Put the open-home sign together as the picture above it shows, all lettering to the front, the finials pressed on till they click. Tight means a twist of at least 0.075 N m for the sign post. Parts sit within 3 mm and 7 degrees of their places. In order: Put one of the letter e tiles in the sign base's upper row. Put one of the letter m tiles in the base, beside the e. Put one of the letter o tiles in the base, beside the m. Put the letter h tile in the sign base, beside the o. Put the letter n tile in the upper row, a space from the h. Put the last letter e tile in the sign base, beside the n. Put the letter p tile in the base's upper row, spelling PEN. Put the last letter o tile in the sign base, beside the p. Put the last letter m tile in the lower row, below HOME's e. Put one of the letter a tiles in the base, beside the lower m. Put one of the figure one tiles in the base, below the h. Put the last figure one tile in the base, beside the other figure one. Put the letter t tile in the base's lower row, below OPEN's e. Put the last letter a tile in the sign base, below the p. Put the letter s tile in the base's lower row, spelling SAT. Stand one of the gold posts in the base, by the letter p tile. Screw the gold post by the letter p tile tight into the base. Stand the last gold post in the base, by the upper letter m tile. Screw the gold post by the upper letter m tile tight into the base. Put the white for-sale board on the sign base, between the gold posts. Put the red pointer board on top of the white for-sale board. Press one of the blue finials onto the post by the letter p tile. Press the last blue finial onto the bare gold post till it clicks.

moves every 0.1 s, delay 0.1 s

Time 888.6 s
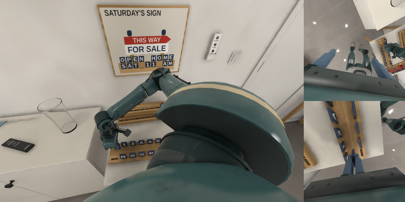C540 R453633318501600501513500401007e514552353 L403527238500600500554500584110e409485165 E442540

R532498541500499498500
R532498541500499498500
R532498542501499497500
R532498542
R532498541500500498500
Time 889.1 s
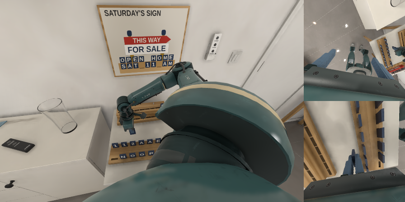C540 R471632341506600501514500401007e536547354 L403527238500600500554500584110e409485165 E442540

R532498541500499497500
R532498541501499497500
R531498541501499497500
R532497542
R532497542501499498500
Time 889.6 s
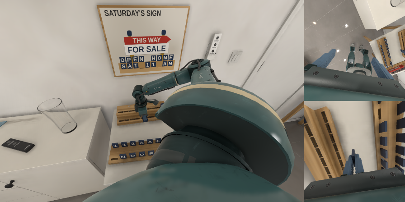C540 R487631362510599501515500401007e550543351 L403527238500600500554500584110e409485165 E442540

R532498541501499497500
R531499541
R526499542500499498500
R520500541
R510502534501500498500
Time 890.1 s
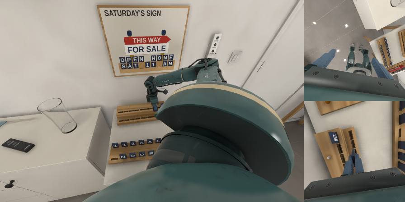C540 R504630385514599502517500401007e555542350 L403527238500600500554500584110e409485165 E442540

R502504525501500499500e483501507
R499505514e488500504
R499504505
hold
hold
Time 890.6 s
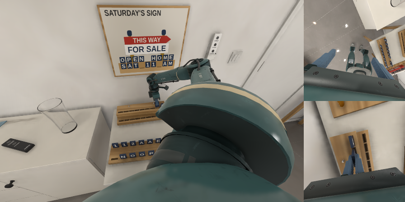C540 R508632399515599502517500402007e549543352 L403527238500600500554501584110e409485165 E442540

hold
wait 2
R501501500
R501502500
R501503499
R500504499
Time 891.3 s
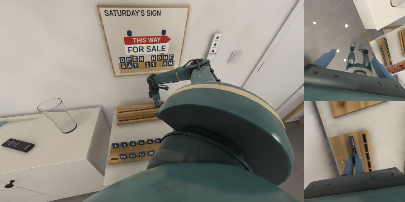C540 R508632399515599503517500402007e549543352 L403527238500600500554501584110e409485165 E442540

R500504500
R499504500
R499504500500500501500
R500504500500500504500
R500504500499500506500
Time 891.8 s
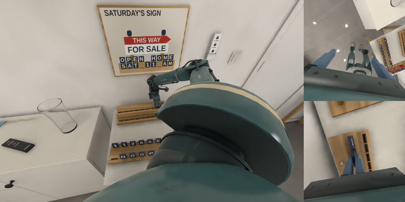C540 R508635399515599503517500401007e548544352 L403527238500600500554501584110e409485165 E442540

R500504500499500507500
R501504500499500507500
R501504500499500507500
R501503500499500506500
R500502500
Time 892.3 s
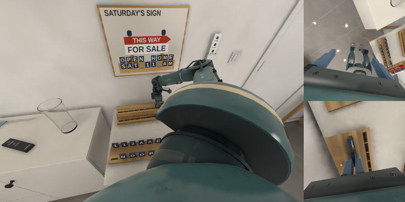C540 R509637399502600501517500401007e552544351 L403527238500600500554501584110e409485165 E442540

hold
hold
R500500500500500500520
hold
R500500500
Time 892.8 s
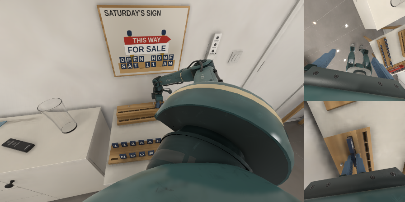C540 R509637399500600500517500401016e553544350 L403527238500600500554501584110e409485165 E442540

hold
hold
R500492500
R500482499
R498480492
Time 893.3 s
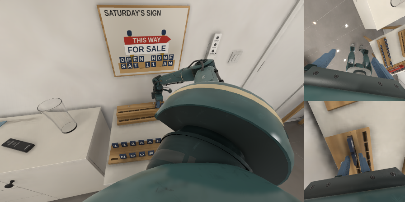C540 R509635399500600500517500401027e553543350 L403527238500600500554501584110e409485165 E442540

R495484483
R492494471500501500500
R488502459
R486506452
R486507451499501500500
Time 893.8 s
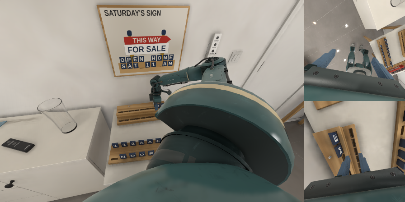C540 R504630383500600501516501401027e561540347 L403527238500600500554501584110e409485165 E442540

R486507451
R485507451
R486507451500501500500
R486507451
R486507452499501501500
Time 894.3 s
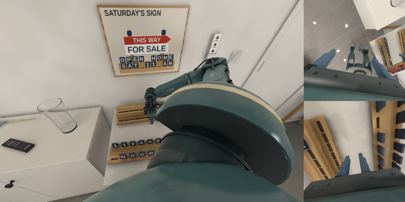C540 R497634356501600501515501401027e562541346 L403527238500600500554501584110e409485165 E442540

R486507451
R486507451500501500500
R486507451e476509510
R486507452499501500500
R486506453
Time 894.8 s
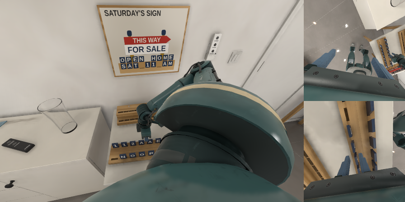C540 R489638329500600501513501401027e553545350 L403527238500600500554501584110e409485165 E442540

R489506460500501500500
R491504472500501500500
R495502484
hold
hold
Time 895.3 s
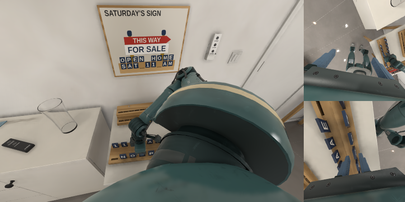C540 R484640312500600500512500401027e540553353 L403527238500600500554501584110e409485165 E442540

hold
hold
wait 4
R500509500
R500519500500501500490
R501522500
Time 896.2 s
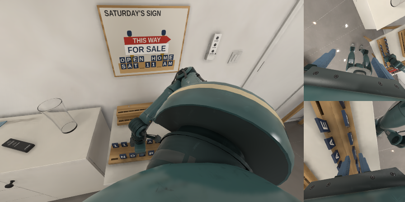C540 R484642313500600500512500401027e539553353 L403527238500600500554501584110e409485165 E442540

R500519500e491506500
R500511500
hold
R501501500
R500500500500500500483
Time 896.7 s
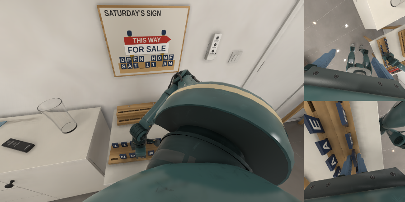C540 R484650313500600500511500401017e536556353 L403527238500600500554501584110e409485165 E442540

R500500500
hold
hold
R500498500
R500489500
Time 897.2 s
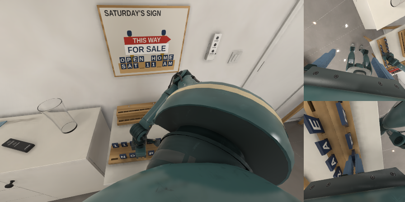C540 R484650313500600500511500401007e536556353 L403527238500600500554501584110e409485165 E442540

R500478501
R500468505
R502463511500499499500
R505471525500499498500
R507483539500499497500
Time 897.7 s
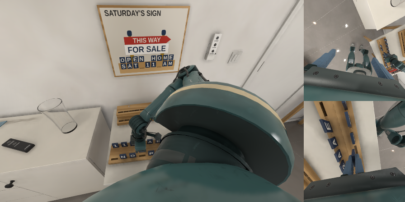C540 R485636315500600500512500401007e542550353 L403527238500600500554501584110e409485165 E442540

R509492547500499497500
R510495550501499497500
R510496551501499497500
R510497551501499497500
R511497552501499497500
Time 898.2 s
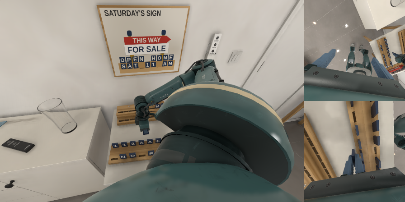C540 R489631337505600501514500401007e554543350 L403527238500600500554501584110e409485165 E442540

R511496551501499497500
R510496551501499497500
R510496551501499497500
R510496551501499497500
R510497550501499497500
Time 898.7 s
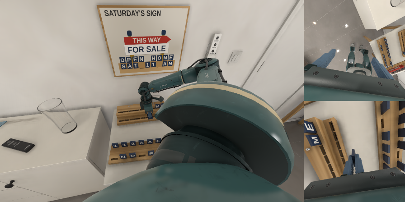C540 R495629369511599501515500401007e555542349 L403527238500600500554500584110e409485165 E442540

R507500548501499497500e483500507
R504503544
R500506535501499499500
R499509525
R498507513
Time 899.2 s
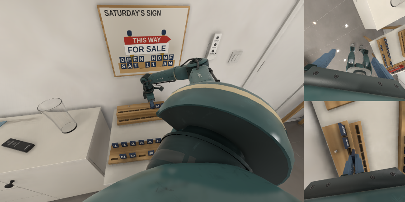C540 R498629394515599502517499401007e546543352 L403527238500600500554501584110e409485165 E442540

R499505504
R500503500
hold
hold
hold
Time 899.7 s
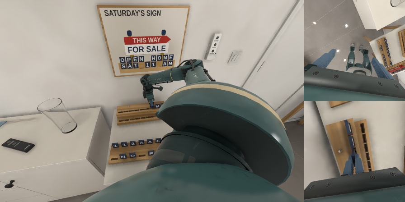C540 R498632397515599503517500401007e543545353 L403527238500600500554501584110e409485165 E442540

hold
R500501500
R500503499
R500504499
R500504500
R500504500500501500500
R499504499
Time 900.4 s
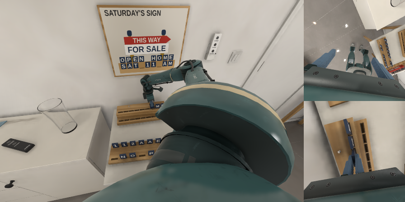C540 R498633397515599503517500401007e543545353 L403527238500600500554501584110e409485165 E442540

R499503500500500501500
R500503501500500504500
R501504501499500506500
R501505500499500507500
R501505500499500507500
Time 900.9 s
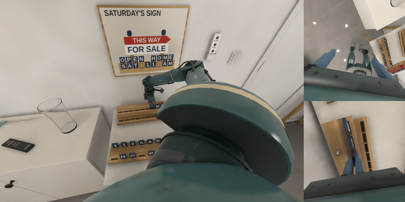C540 R498635397509600502516500401007e544545353 L403527238500600500554501584110e409485165 E442540

R501504500499500507500
R501503500499500506500
hold
hold
R500500500500500500520
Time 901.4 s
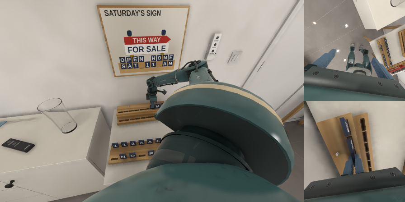C540 R499637397500600500516500401007e548545352 L403527238500600500554501584110e409485165 E442540

hold
hold
hold
hold
R500491500
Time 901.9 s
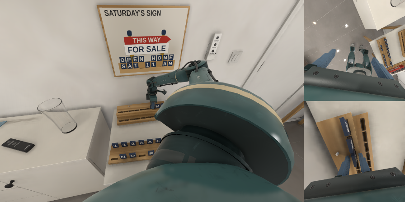C540 R499637397500600500516500401027e548545352 L403527238500600500554501584110e409485165 E442540

R501481499
R504481492
R509486483
R517496471
R523505461500501500500
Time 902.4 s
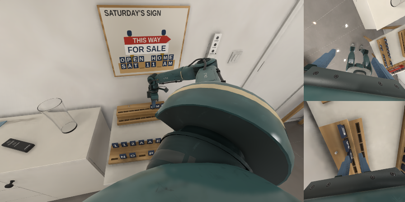C540 R502629392500600501516501401027e554542350 L403527238500600500554501584110e409485165 E442540

R526509456
R526509454499501500500
R526509454499501500500
R526509455500501500500
R526509454e524491481
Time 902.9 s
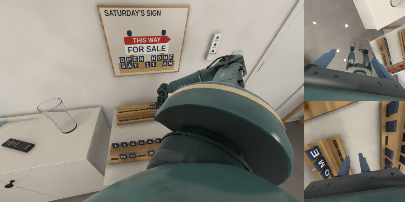C540 R515634370500600500515501401027e571537341 L403527238500600500554501584110e409485165 E442540

R525509454499501500500
R525509455499502500500
R526509455
R521507463
R515505473
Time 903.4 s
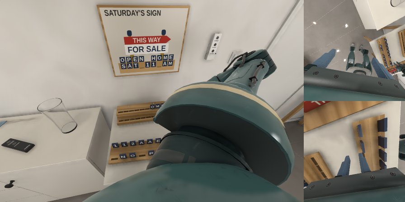C540 R529639344500600500512500401027e582530331 L403527238500600500554501584110e409485165 E442540

R509503485500501500500
R503501495
hold
hold
hold
hold
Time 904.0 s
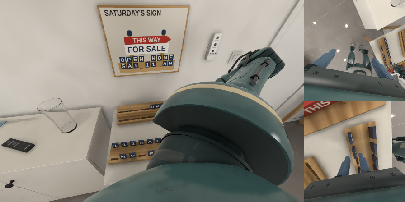C540 R534640337500600501511500401027e583528329 L403527238500600500554501584110e409485165 E442540

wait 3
R501501500
hold
R501500500
hold
hold
R500509500
R500518500499500500490
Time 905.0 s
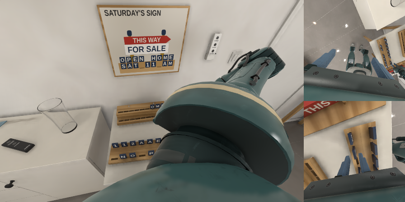C540 R534640337500600500511500401027e583528329 L403527238500600500554501584110e409485165 E442540

R500522500
R501520500
R501512500
hold
hold
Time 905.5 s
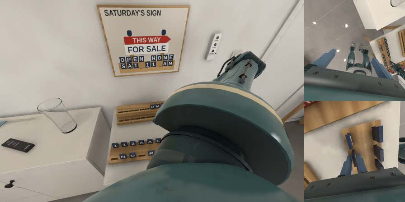C540 R534650337500600499511499401017e578533335 L403527238500600500554501584110e409485165 E442540

R500499500500500500483
hold
R500500500
hold
R500498500
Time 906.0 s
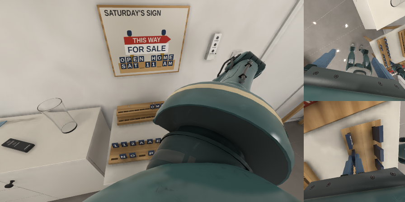C540 R534650337500600500511500401007e578533335 L403527238500600500554501584110e409485165 E442540

R500489500e511495490
R499477501
R495465504
R491460509500500499500
R482470520501499498500
